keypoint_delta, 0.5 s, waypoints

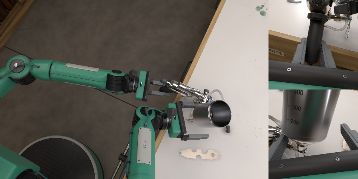R 159 940 199, 95 30 3, 10 -22 -97, 107. L 52 997 335, 98 12 -16, -17 9 -98, 25. Camera 1926, -8 94 32, 100 8 0

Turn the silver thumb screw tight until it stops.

R494480500488523505504504502 L505500500504498526495502476
